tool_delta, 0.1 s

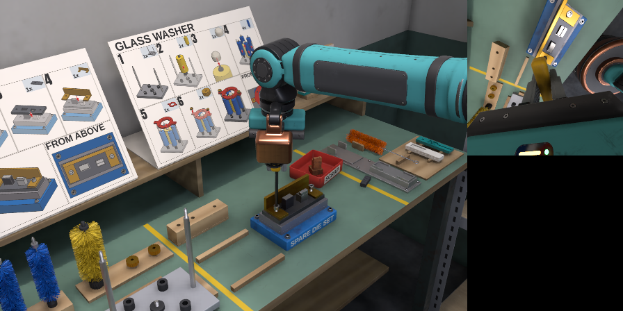R 71 560 926, 0 100 0, 99 0 -13, 19. Camera 749, -2 50 87, 100 4 0

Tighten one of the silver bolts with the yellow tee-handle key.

R500500500500500562481
